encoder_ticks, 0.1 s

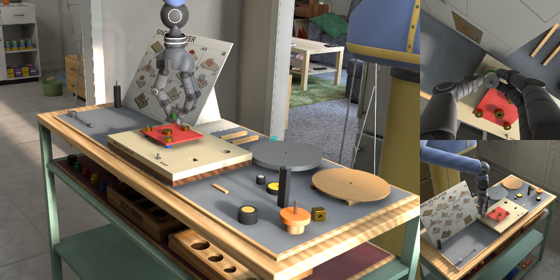R joints 101 49 -118 108 -69 1 29, 711 -333 99, -1 1 -100, -46 89 1, 22, tips 0 -23 176, 15 22 178, -15 22 178. Torso joints 810. Base. Camera 1512 809 500, -60 -73 -33, -78 62 3
3198,2610,703,3275,1261,2065,2380,22,0,-23,176,15,22,178,-15,22,178,810,0,0,2048

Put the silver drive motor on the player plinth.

3192,2609,703,3273,1264,2061,2379,7,0,3,165,15,2,170,-15,0,170,810,0,0,2048
